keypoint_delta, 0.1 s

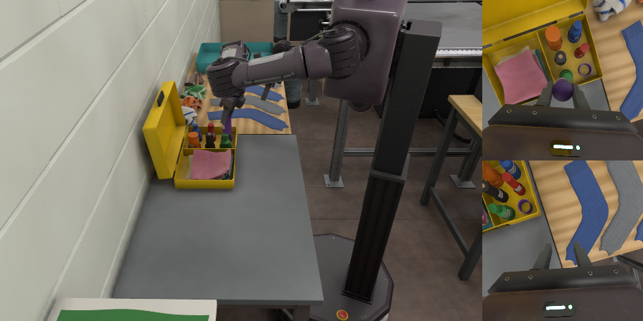R 89 735 1486, -30 95 7, 24 0 97, 43. L -68 738 1298, -28 95 12, 42 1 91, 36. Base. Camera 905, -1 59 81, 100 2 0

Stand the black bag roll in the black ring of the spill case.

R503500502500499499500499499 L499502533496500492504500510 B500500500
